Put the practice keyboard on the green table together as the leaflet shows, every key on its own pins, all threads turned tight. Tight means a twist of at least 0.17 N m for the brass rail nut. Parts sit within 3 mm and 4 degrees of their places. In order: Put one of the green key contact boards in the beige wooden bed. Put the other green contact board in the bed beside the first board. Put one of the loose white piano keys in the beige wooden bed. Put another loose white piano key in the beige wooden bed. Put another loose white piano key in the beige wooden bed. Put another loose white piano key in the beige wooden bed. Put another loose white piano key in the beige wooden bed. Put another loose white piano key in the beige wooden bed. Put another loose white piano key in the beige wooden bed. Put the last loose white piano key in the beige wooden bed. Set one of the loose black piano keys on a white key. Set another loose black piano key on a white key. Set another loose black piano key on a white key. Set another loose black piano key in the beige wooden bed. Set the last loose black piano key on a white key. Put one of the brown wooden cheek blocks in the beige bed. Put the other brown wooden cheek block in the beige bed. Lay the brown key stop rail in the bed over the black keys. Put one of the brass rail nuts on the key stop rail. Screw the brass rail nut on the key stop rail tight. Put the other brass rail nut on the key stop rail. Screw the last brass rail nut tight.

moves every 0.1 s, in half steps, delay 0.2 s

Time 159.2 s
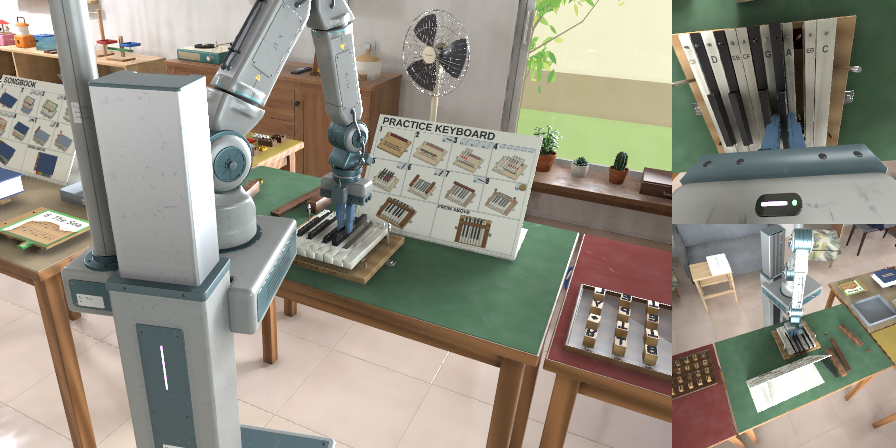C525 R507649556500600500589500454010e486507538

R500510500
hold
hold
hold
R500500500500500500510
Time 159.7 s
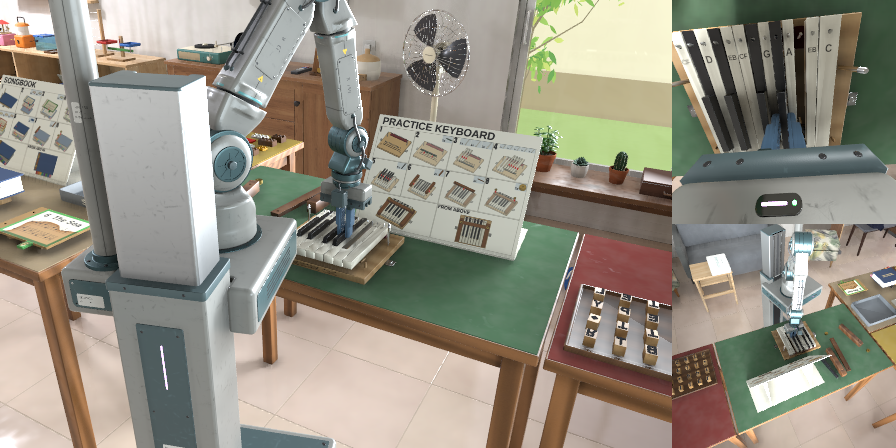C525 R507651556500600500589500454010e487508540

R500500500500500500506
R499494502
R498478508
R498462524500498500500
R494464569500494500500
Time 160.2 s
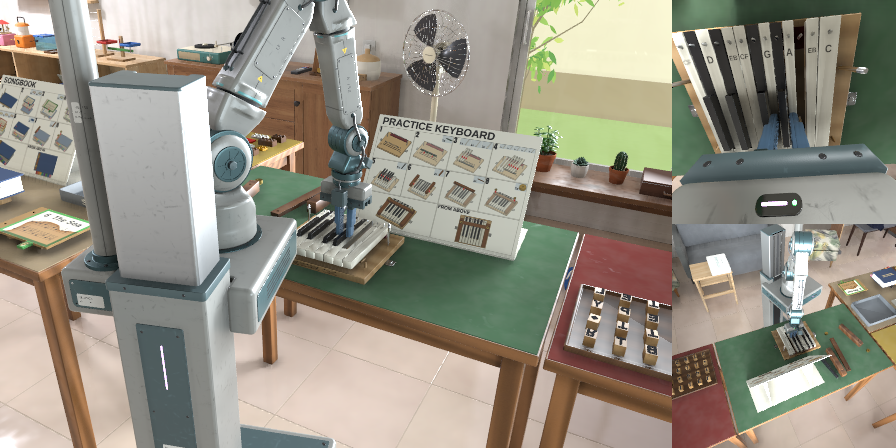C525 R507649557500600500589500454016e486507539

R490474613500488500500
R486488637500486500500
R487494639500486500500
R486500635500488500500
R488502629500488500500
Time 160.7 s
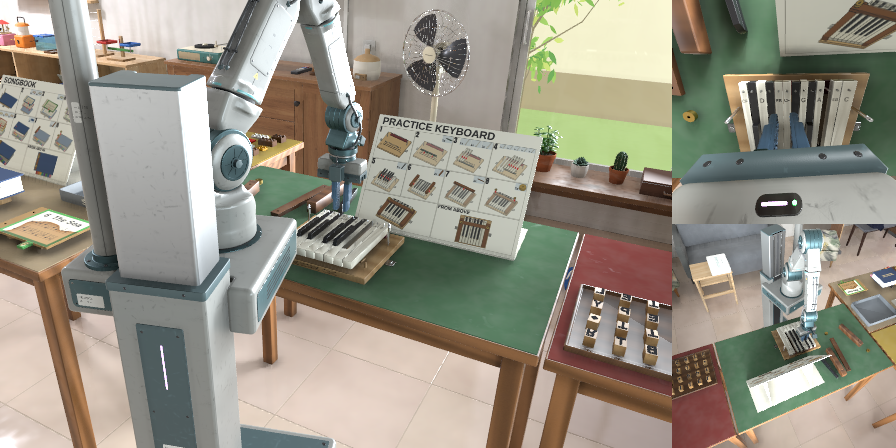C525 R504643588500600500593500464016e477508549

R489506619500486500500
R492512606501488498500
R504522584500492494500
R516528564498498491500
R524518548497500487500
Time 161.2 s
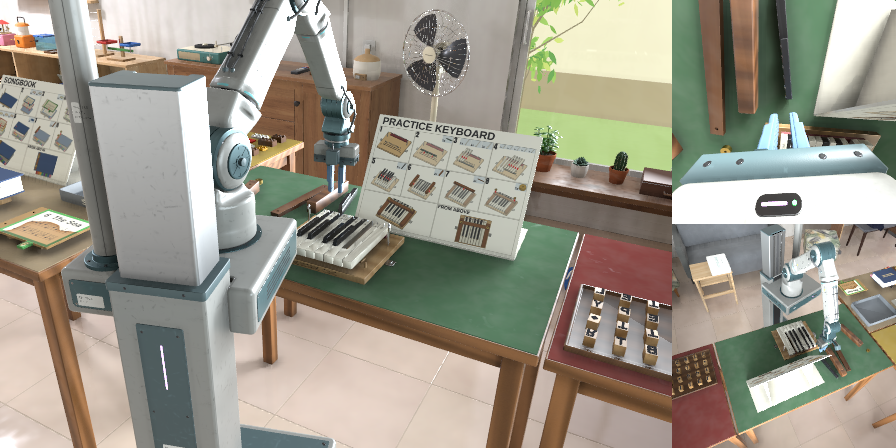C525 R501645613502600499596498473016e475519564

R525506538497500487500
R519500528499500489500
R516500517498500491500
R508500508
hold
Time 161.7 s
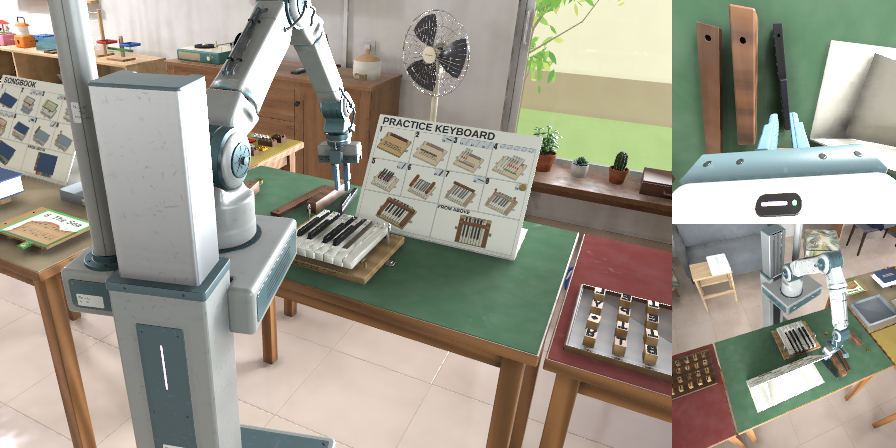C525 R507648622511599496595488473016e471525572

hold
hold
hold
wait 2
R502506501500500500510
R502514501
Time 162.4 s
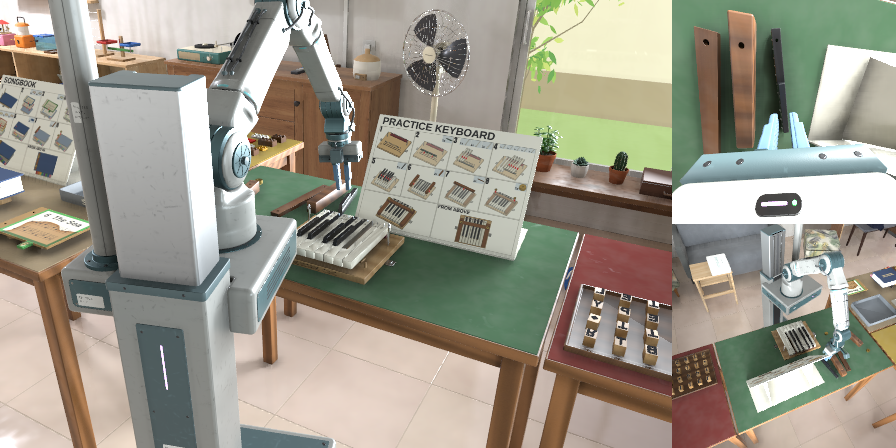C525 R507648623512599496595487473016e471525572

R504522501
R504526501502502501500
R504528501
R502528499500500500500
R502524499
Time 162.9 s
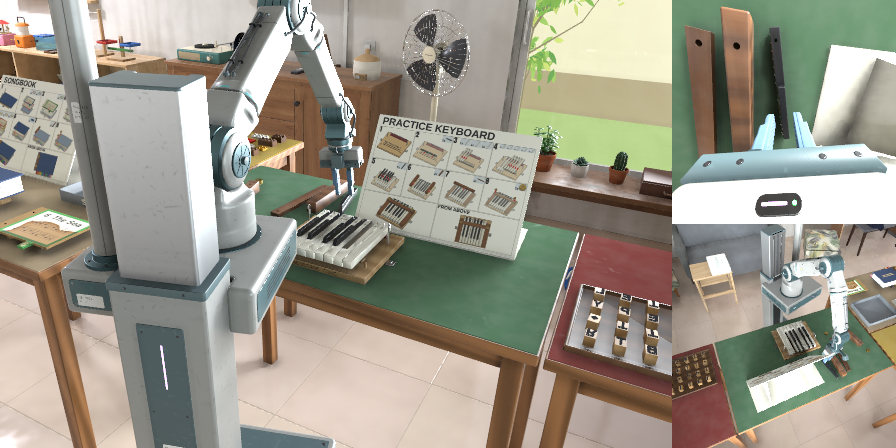C525 R508653623512599497595488472026e472529575

R502518501
R502510501
hold
R500500500
hold
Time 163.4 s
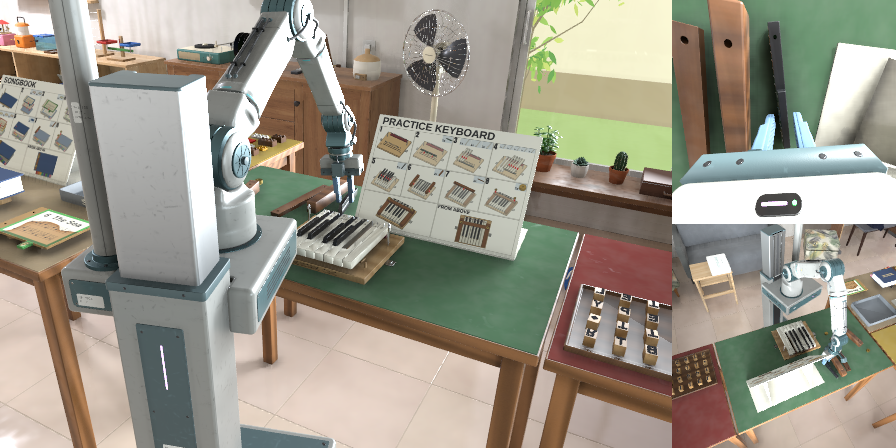C525 R508658623512599497595488472026e473531576

R500500500500500500474
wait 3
R500496500
R500480500
R501462498
R495448495
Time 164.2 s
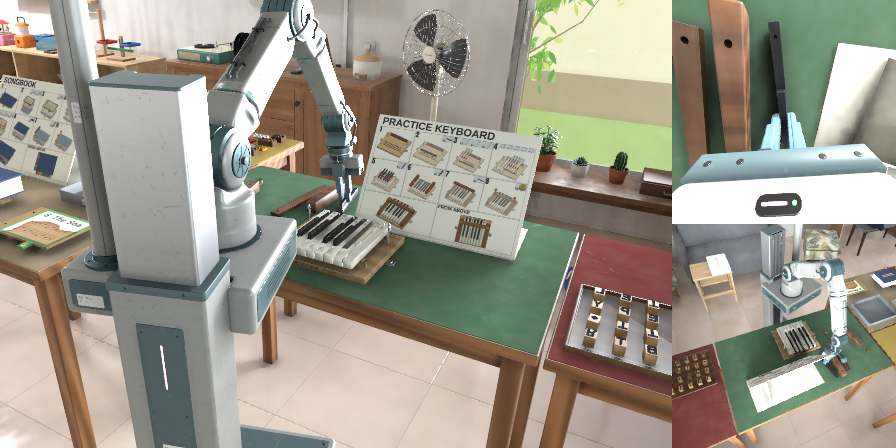C525 R508657623512599497595488472010e473530576

R490446489
R480460480501500504500
R474478474502500509500
R473496470503500511500
R474508474505500514500
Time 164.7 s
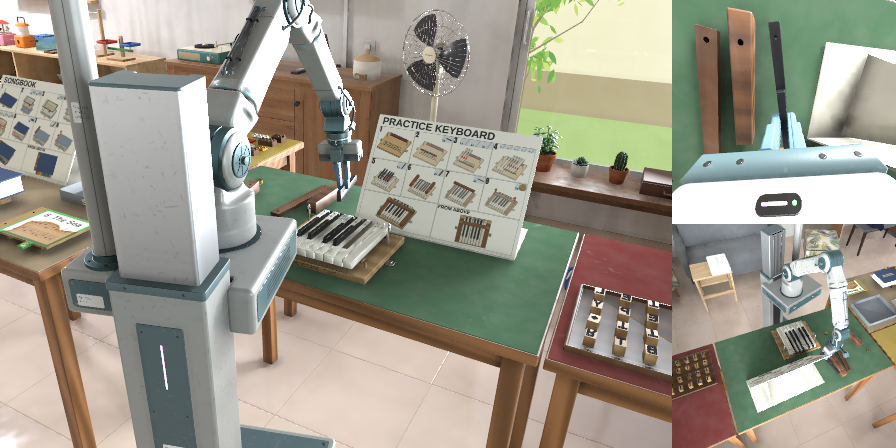C525 R505646620510599497596490472010e471522569

R480528480503500513500
R489544489501500511500
R495550495
R499544498
R500528500
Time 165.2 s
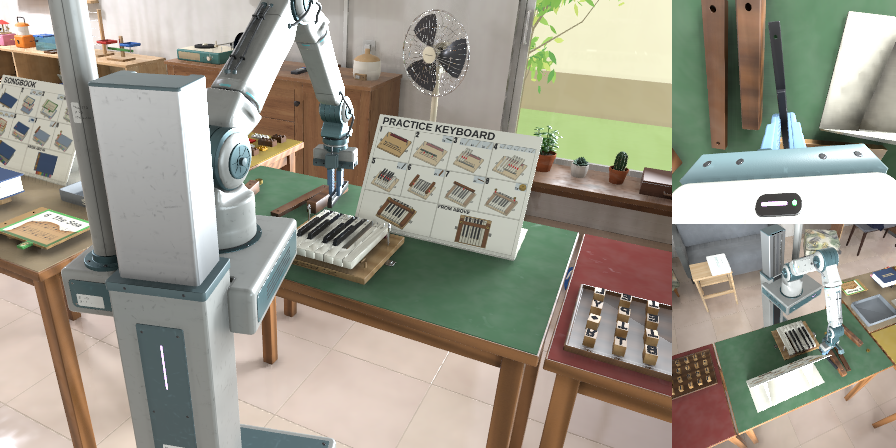C525 R500652615500600499596500472010e477524568

R499514502
R500506500
hold
hold
hold
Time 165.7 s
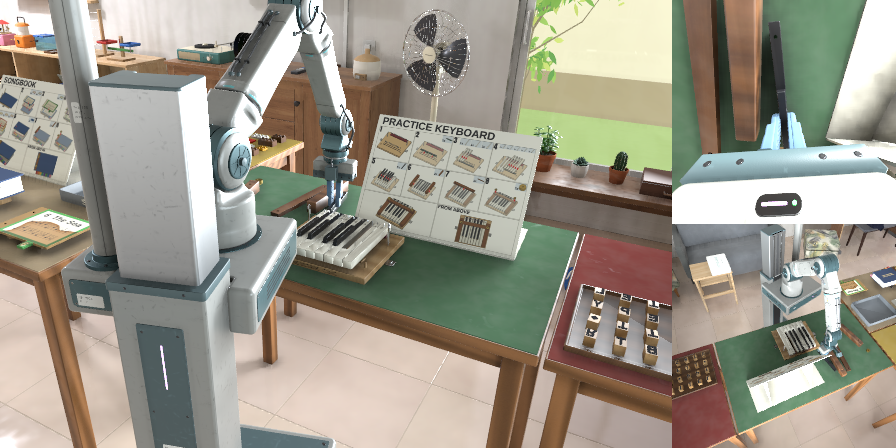C525 R500657615500600499596500472010e478526570

R500498500502500501516
hold
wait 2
R500502500
hold
hold
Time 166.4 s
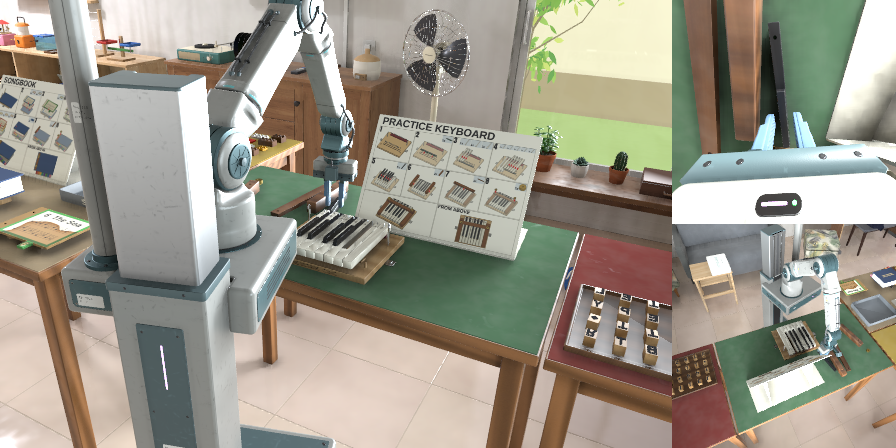C525 R500657615500600500596500472026e478526570

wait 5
R500500500500500500474
hold
hold
hold
R500488500
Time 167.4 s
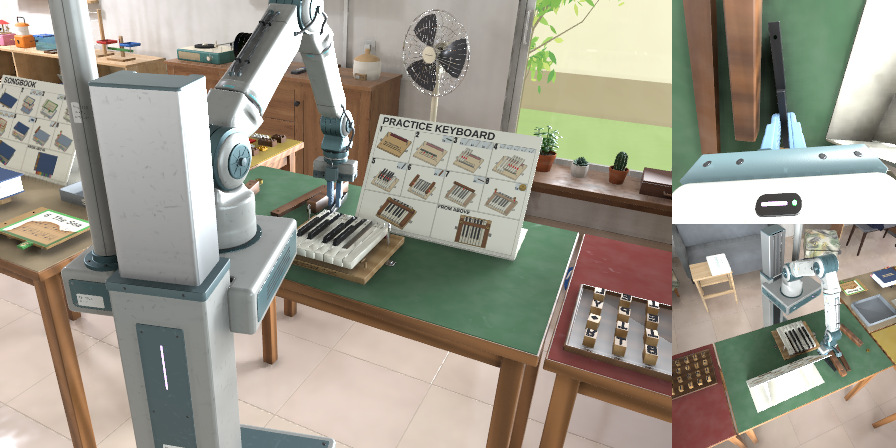C525 R500657615500600500596500472010e478526570

R500468500
R499436487
R496406468
R491408435500502500500
R486438399
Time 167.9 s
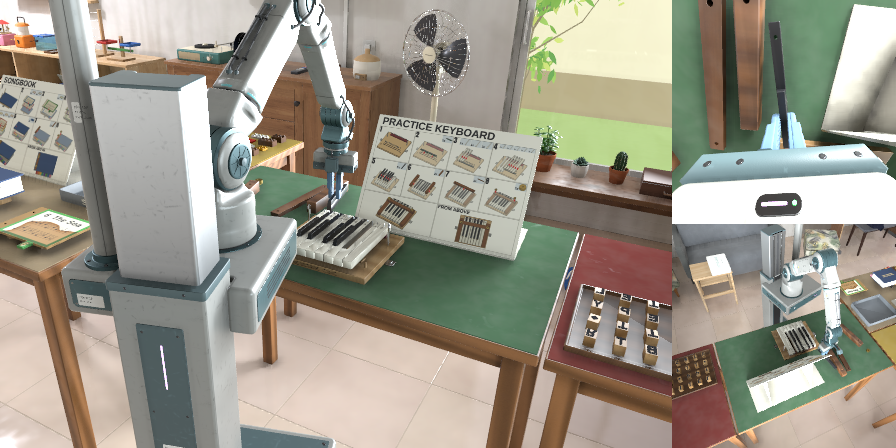C525 R500645612500600501596500472010e476518563

R490474375498504501500
R499492365498506501500
R514498365498510499500
R532500368500512500500
R544502375500514500500
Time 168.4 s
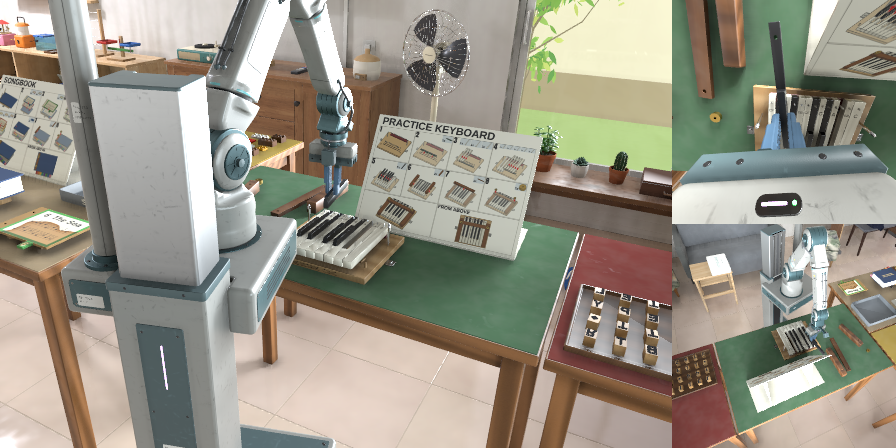C525 R500637581500600500595500468010e473503544

R552504385500516500500
R545512409498514499500
R530526442498510499500
R516532471
R505522491500502500500
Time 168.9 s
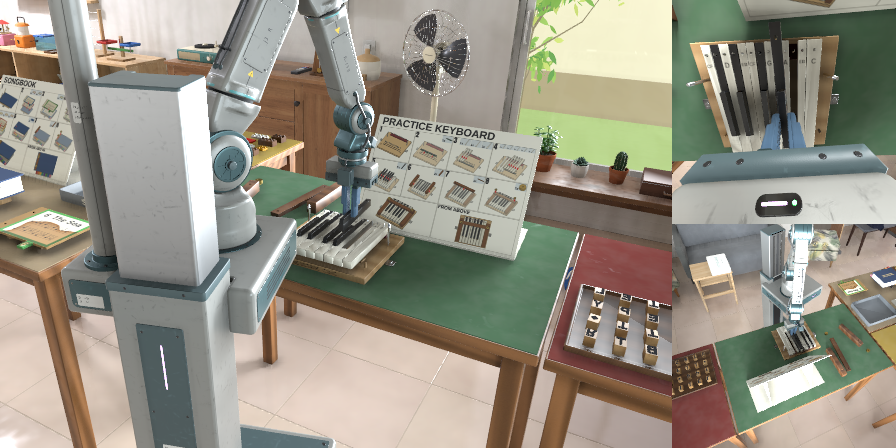C525 R511640556500600500590500457010e481502533

R501510498
hold
hold
R500500500
hold
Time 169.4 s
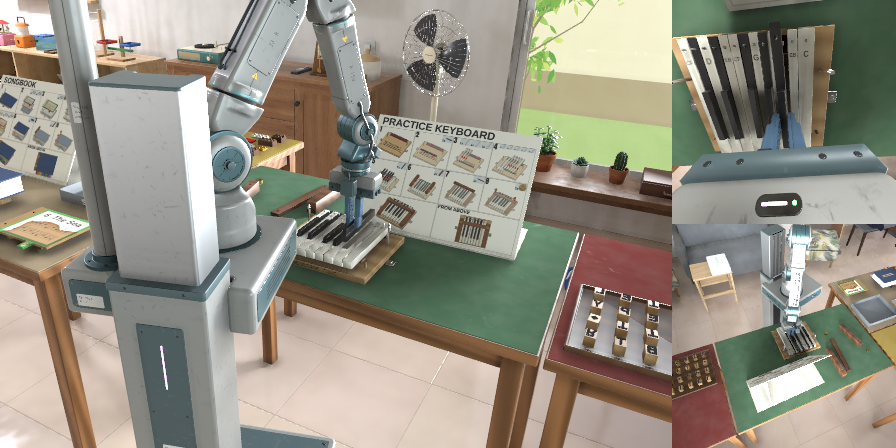C525 R512643554500600500590500456010e484504534

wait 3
R502500499
R503502495500502500500
R503504495500504500500
R503508497
R502510499
R502510499
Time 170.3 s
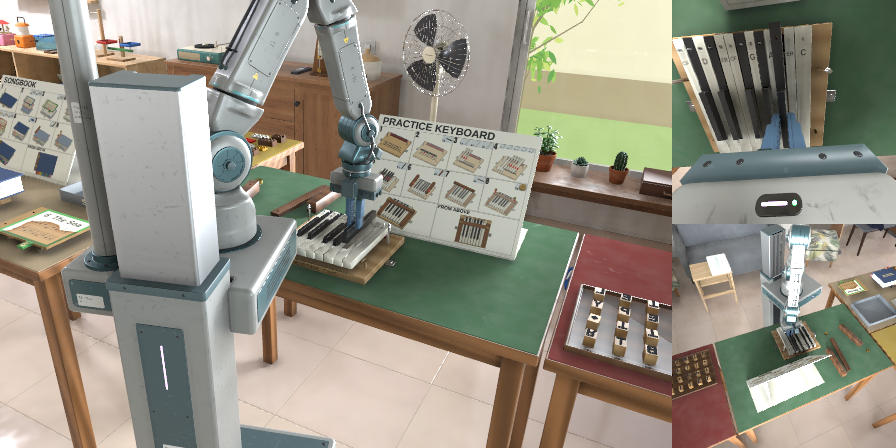C525 R513644554500600500589500454010e485504534

R501510498
R500512500
R500512500
R500512500
R500512500
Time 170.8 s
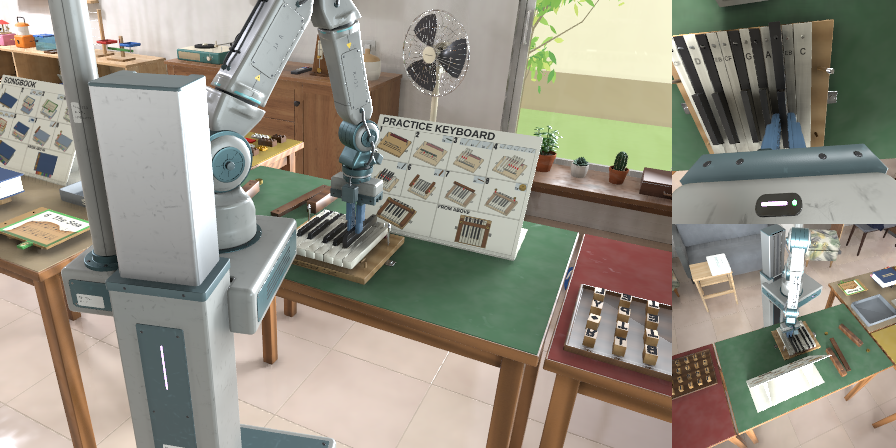C525 R513647553500600500589500454010e487506535

R500512500
R500510500
R500510500
R500508500
hold
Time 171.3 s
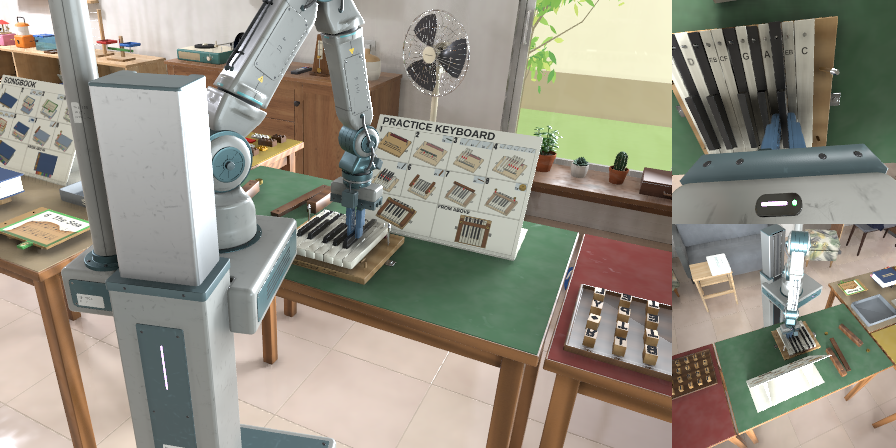C525 R513650553500600500589500454010e490508537

hold
hold
R500500500500500500510
R500500500500500500506
hold
hold
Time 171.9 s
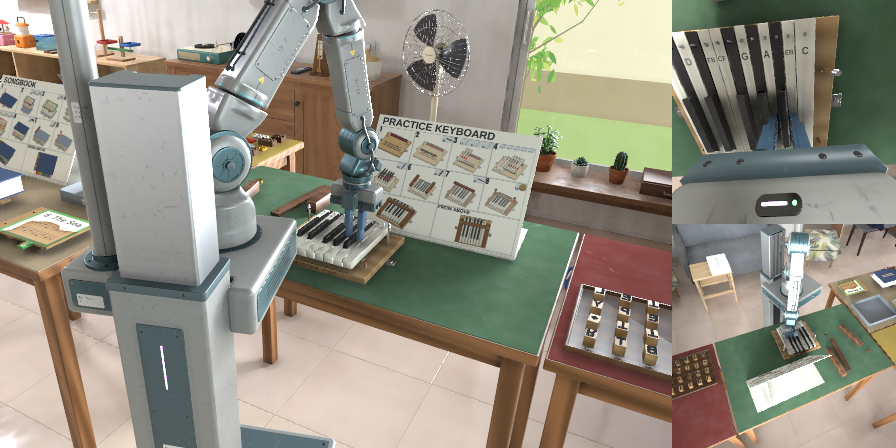C525 R513651553500600500589500454020e490508537

R498490499
R498470501
R478456519500498500500
R444454547500496500500
R415466570498494499500
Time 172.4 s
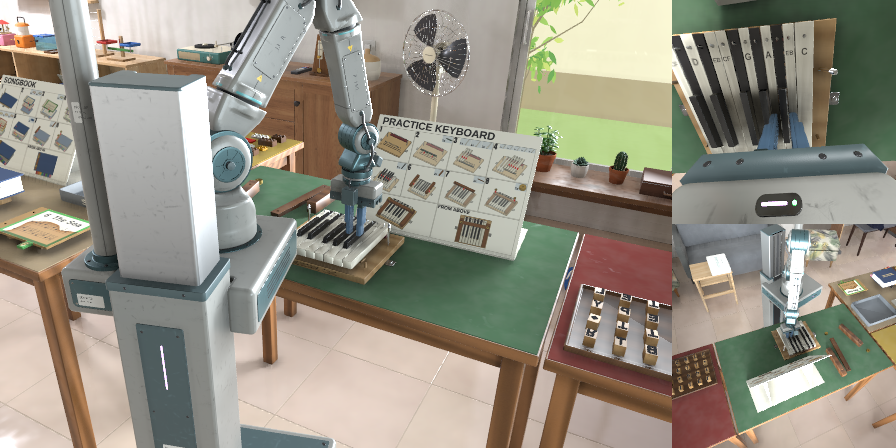C525 R510644556500600500589500455016e485505535

R404480580498492499500
R402490579499492502500
R400496581499492502500
R399498583500492500500
R399500583500492500500
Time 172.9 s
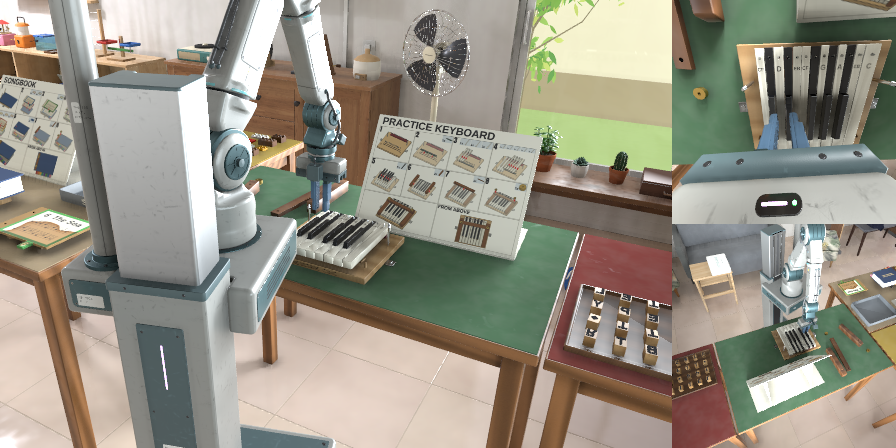C525 R487640574500600499592500461016e467501543

R399500583502492501500
R401502581502492501500
R399502583500492500500
R401500581500492500500
R404500580501492502500
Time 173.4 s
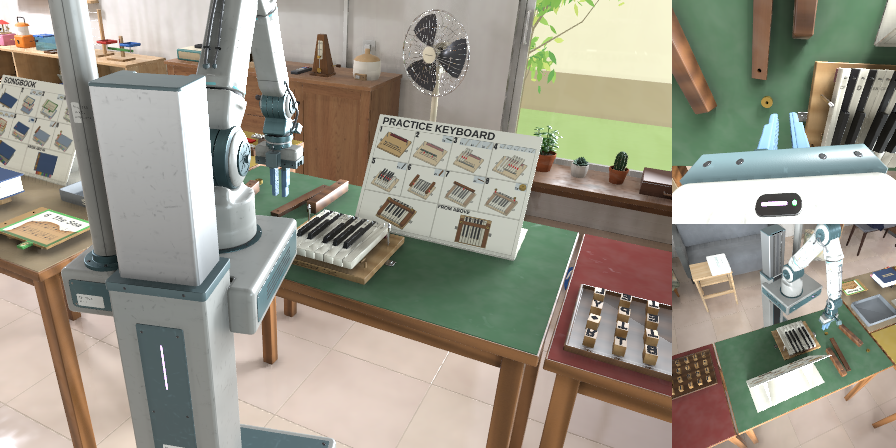C525 R460640595501600499594499467016e451504554

R409502575501494502500
R415506570500494500500
R420508565500494500500
R436516551502494501500
R463524531
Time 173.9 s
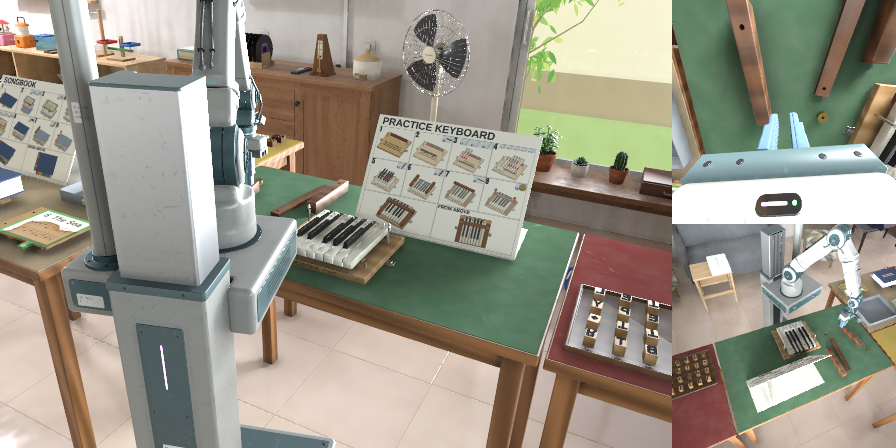C525 R436641614500600499596499473016e438511563

R484524514
hold
R500502500500500500500
hold
R500500500
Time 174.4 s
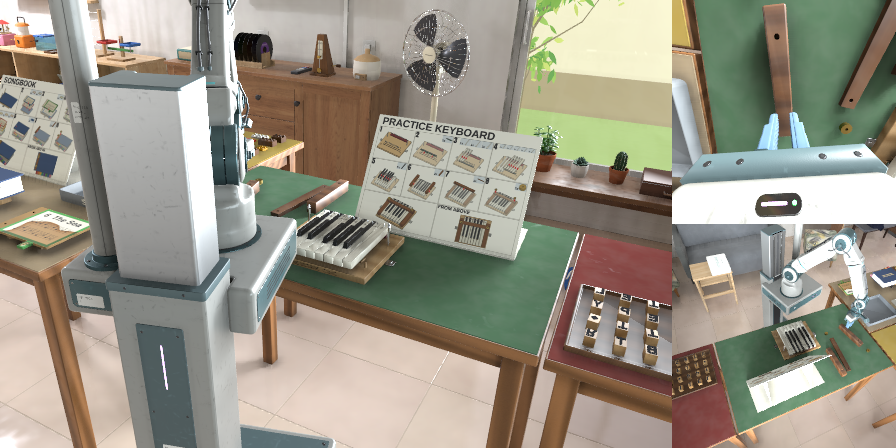C525 R431645618500600500597500474016e435515567

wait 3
R505508514500500500528
R509518527
R513530545
R513538551
R510538538
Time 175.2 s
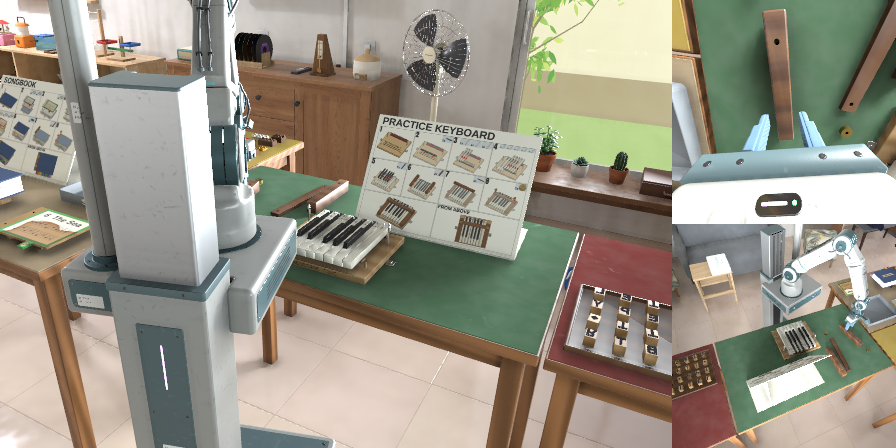C525 R432649623500600500597500474044e436519571

R507532521
R502518507
hold
hold
hold
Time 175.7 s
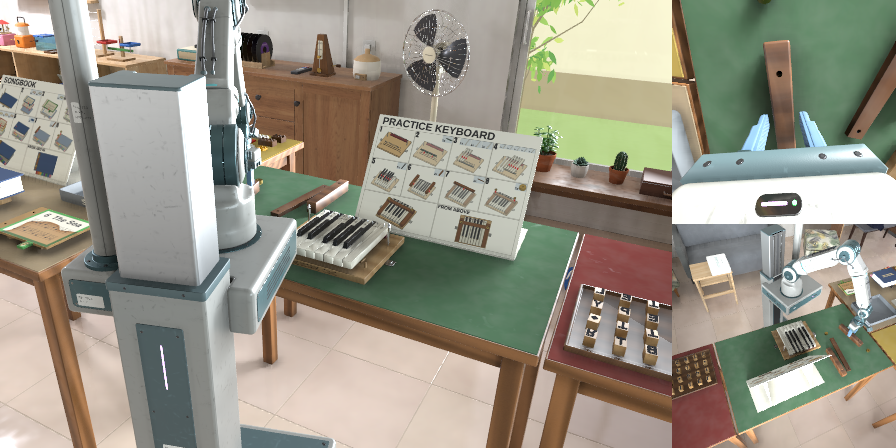C525 R434655629500600500597500474044e436525577

R500500500500500500460
R500500500500500500460
R500500500500500500471
hold
R502488499
R502468499
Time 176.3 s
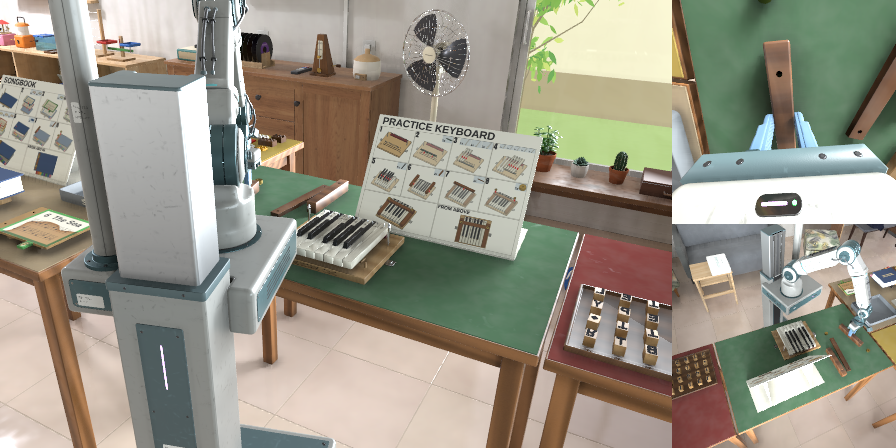C525 R434655629500600500597500474029e436525577

R506436491500502500500
R516404478
R533396455500504500500
R551412427500508500500
R564440408499510502500
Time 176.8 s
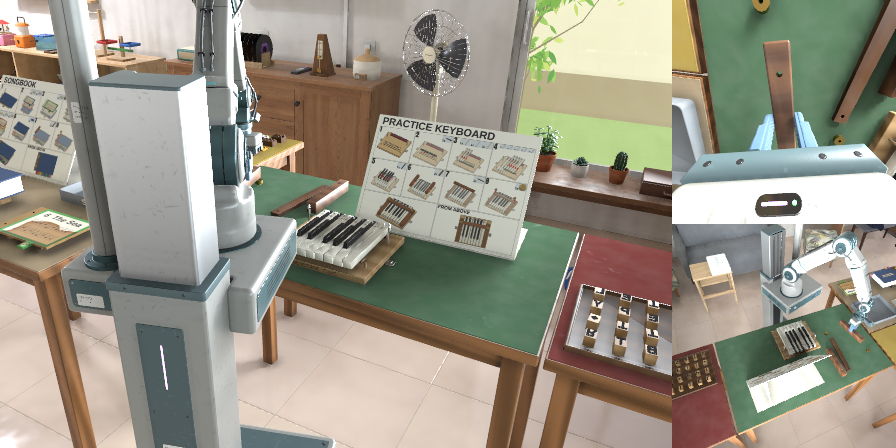C525 R437638624500600500596500473029e439513565

R573466398498510501500
R577484392498510499500
R577494390498510499500
R575498392500510500500
R573502398500510500500
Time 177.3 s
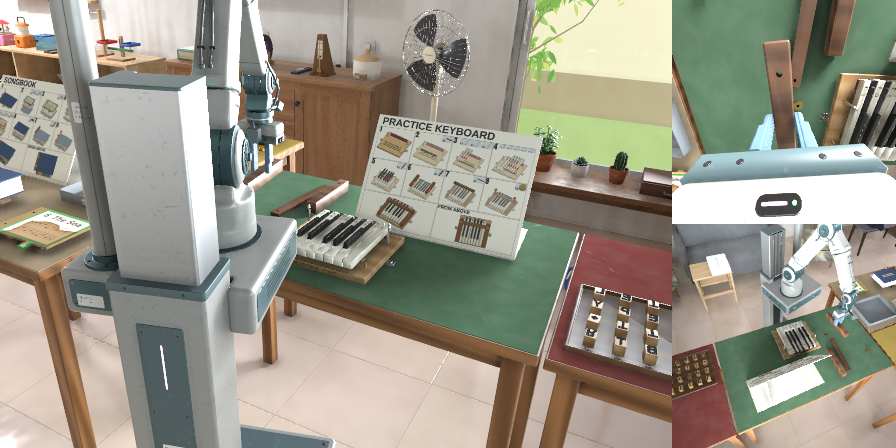C525 R456629598500600500593500464029e448500546

R567504406498510499500
R563506413498508499500
R550514429498506499500
R533524453500506500500
R517528476
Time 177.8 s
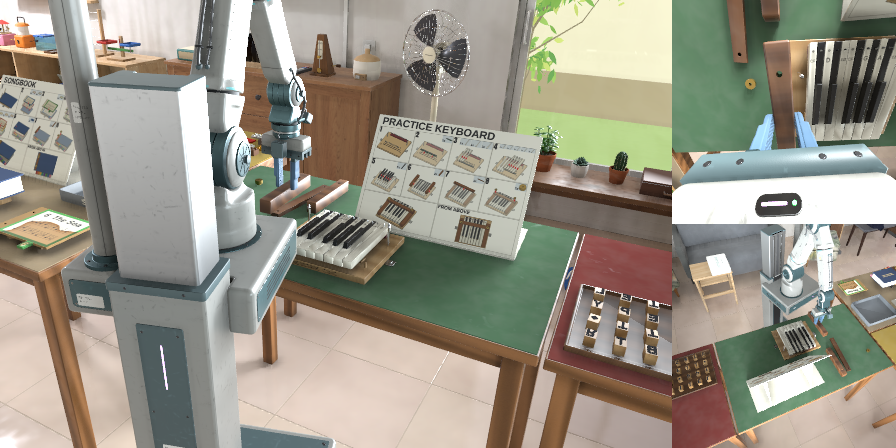C525 R474631575500600500590500457029e455496535

R506520491
R501508498
R500502500
hold
hold
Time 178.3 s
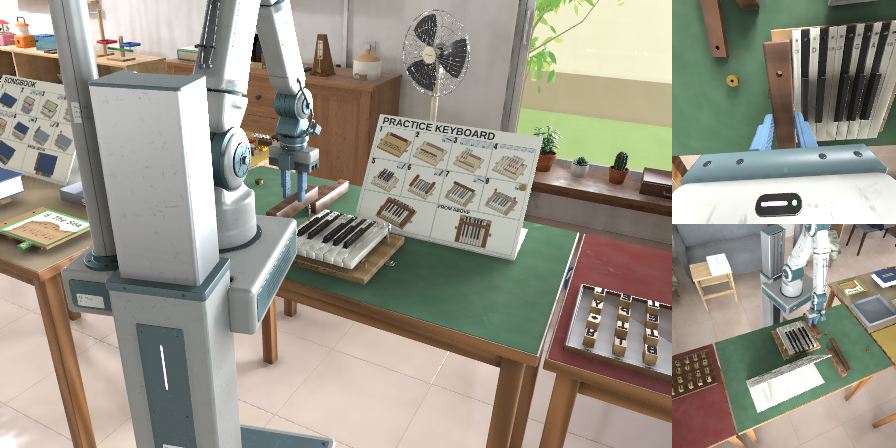C525 R476635572500600500590500456029e457497538

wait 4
R502500501
R504502499500504500500
R507504498
R505508497
R502510499
R500510500
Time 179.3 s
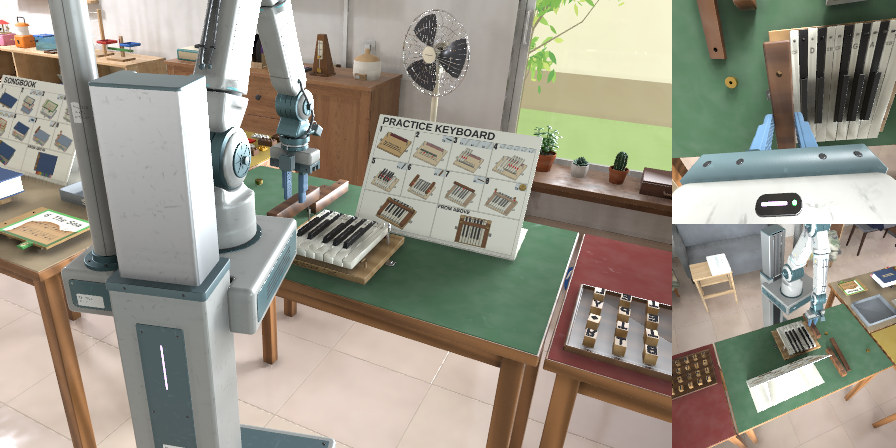C525 R477636572500600500589500454029e458498539

R498510499
R498512499
R500512500
R500510500
R500510500
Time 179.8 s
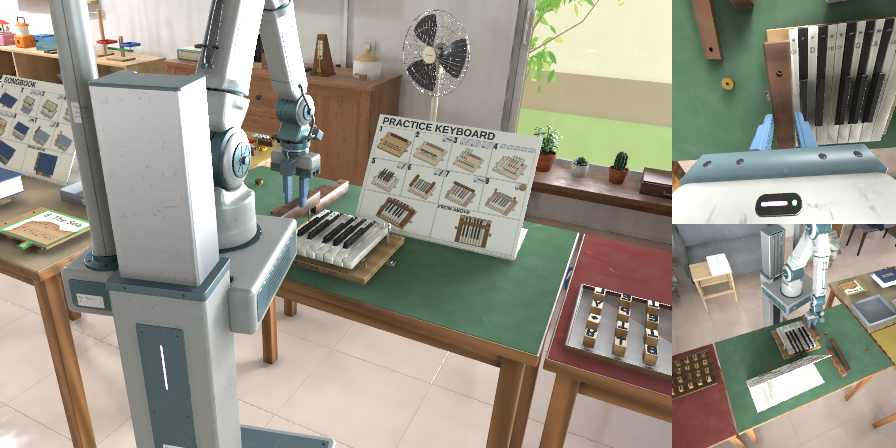C525 R477639571500600500589500454029e460499542

R500510500
R500512500
R501512498
R500510500
R500510500
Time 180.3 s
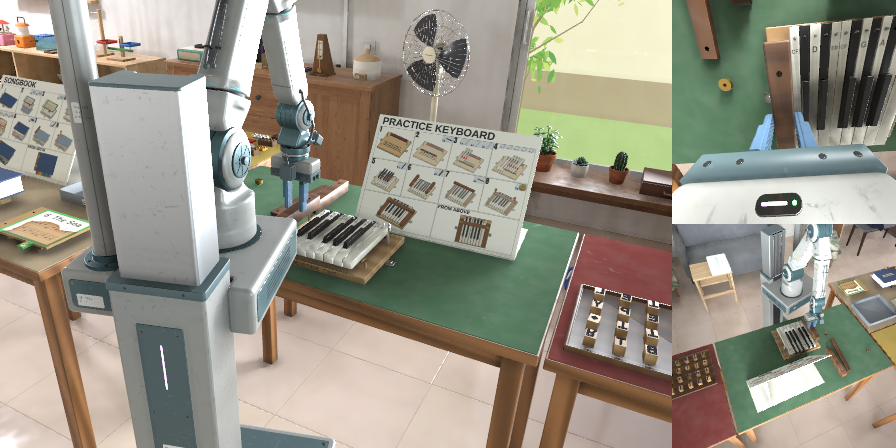C525 R477642572500600500589500454029e461501545

R500510500
R500512500
R500512500
R500510500
R500510500
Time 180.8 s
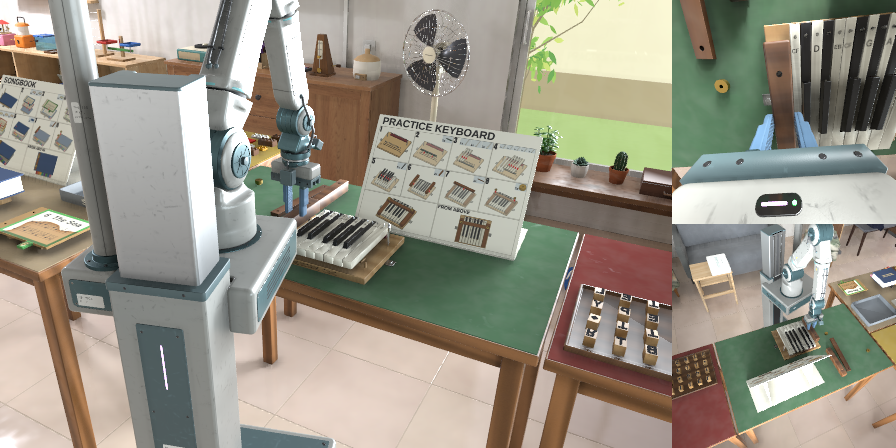C525 R477645571500600500589500454029e463503548

R500510500
R500512500
R501512498
R501510498
R500510500
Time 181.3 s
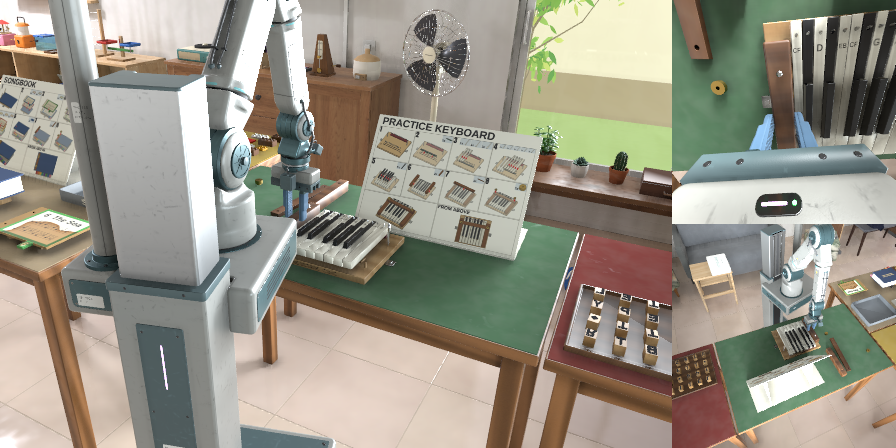C525 R477648572500600500589500454029e465505551

R500510500
R500510500
R500506500
R500504500
hold
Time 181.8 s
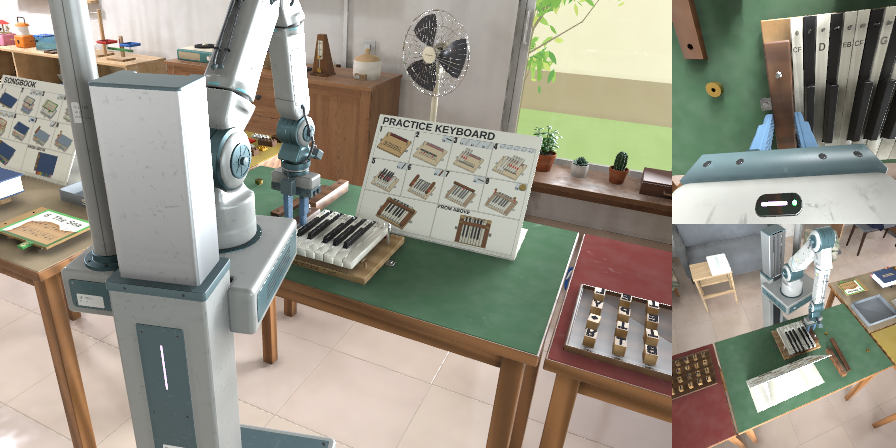C525 R477651571500600500589500454029e467507553

hold
hold
R500500500500500500510
R500500500500500500506
hold
hold
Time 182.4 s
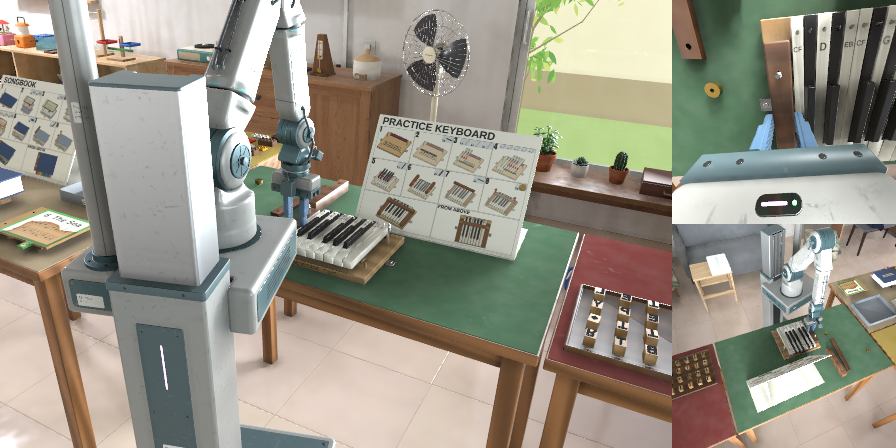C525 R477651572500600500589500454037e467507553

R500486500
R501466504
R508452533
R520450578
R533462615
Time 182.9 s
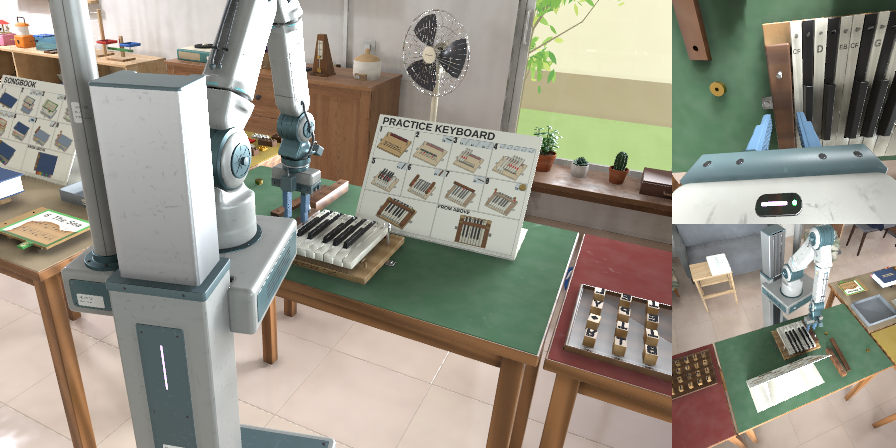C525 R477645574500600500589500454035e463504549

R537480630
R537494632
R535500630501500498500
R534504621
R530510610
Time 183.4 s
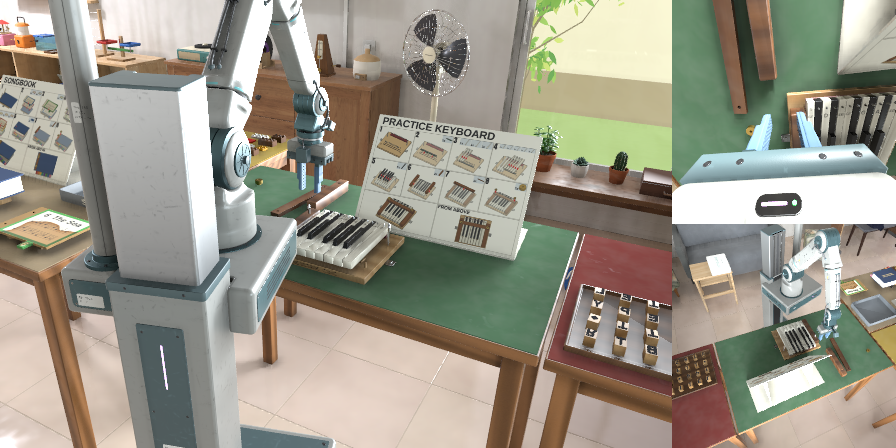C525 R486640606500600499589500454035e462510560

R525518585
R516528554
R507526527
R504514509
hold
